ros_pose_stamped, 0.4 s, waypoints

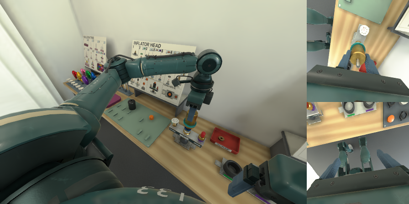R 244 -99 215, 0 0 -100, 0 -100 0, 110. L 438 114 186, 0 -1 -100, 100 10 0, 41. Base. Camera 98 53 480, 63 49 -60, 61 -79 0
right_pose: {position: {x: 0.2435, y: -0.0986, z: 0.2153}, orientation: {x: -1.000, y: 0.000, z: 0.000, w: 0.000}}
right_gripper: {position: 0.1100}
left_pose: {position: {x: 0.4377, y: 0.1141, z: 0.1862}, orientation: {x: 0.672, y: 0.740, z: -0.004, w: 0.001}}
left_gripper: {position: 0.0414}
base: {forward: 0.0000, left: 0.0000, turn_left: 0.000}

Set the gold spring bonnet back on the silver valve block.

right_pose: {position: {x: 0.2434, y: -0.0987, z: 0.2154}, orientation: {x: -1.000, y: 0.000, z: 0.000, w: 0.000}}
left_pose: {position: {x: 0.4378, y: 0.1138, z: 0.1542}, orientation: {x: 0.673, y: 0.740, z: -0.004, w: 0.001}}
left_gripper: {position: 0.0287}
base: {forward: -0.0001, left: -0.0001, turn_left: 0.000}
